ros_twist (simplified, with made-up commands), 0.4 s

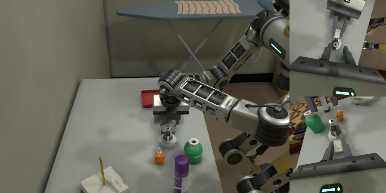R 498 56 19, 16 87 -47, 98 -18 0, 27. L 501 114 106, -6 -36 -93, -99 14 1, 36. Base. Camera 662 963 769, -8 -83 -55, -99 11 -3

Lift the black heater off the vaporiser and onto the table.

right_twist: {linear: {x: 0.000, y: 0.000, z: 0.000}, angular: {x: 0.00, y: 0.00, z: 0.00}}
right_gripper: {position: 0.018}
left_twist: {linear: {x: 0.010, y: -0.011, z: 0.001}, angular: {x: 0.06, y: -0.01, z: -0.05}}
left_gripper: {position: 0.036}
cmd_vel: {linear: {x: 0.000, y: 0.000}, angular: {z: 0.000}}
